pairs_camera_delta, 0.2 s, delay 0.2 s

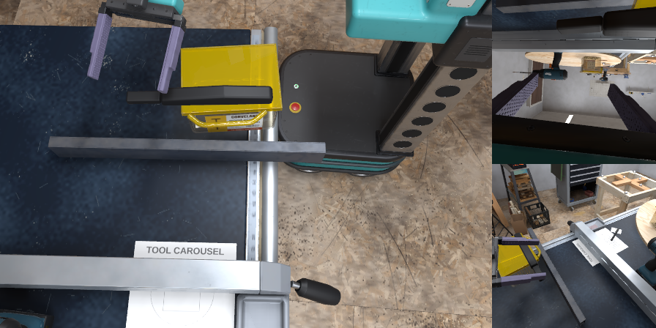R -217 -157 806, -22 97 -2, 96 22 -17, 128. Camera 1834, 0 -35 -94

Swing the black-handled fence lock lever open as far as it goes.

position x=+66 y=+47 z=-3 rotation rx=+12.9 ry=-9.3 rz=-8.4
